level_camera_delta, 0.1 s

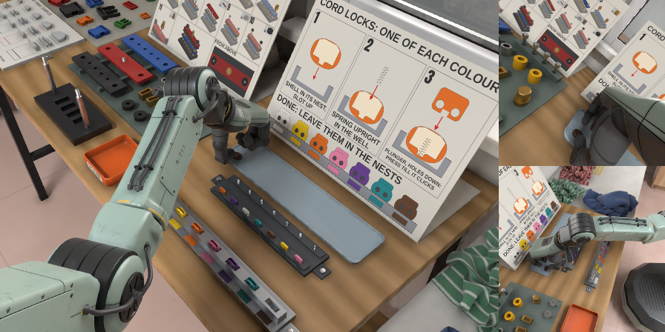R -28 696 757, 0 100 0, 66 0 75, 12, tips 22 35 129, 23 78 131, 8 52 89, -13 49 80. Base. Camera 713, -1 70 72, 100 1 0

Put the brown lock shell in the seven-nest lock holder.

R500506500500500500499t500500500i500500500m500500500r500500499 B500500500
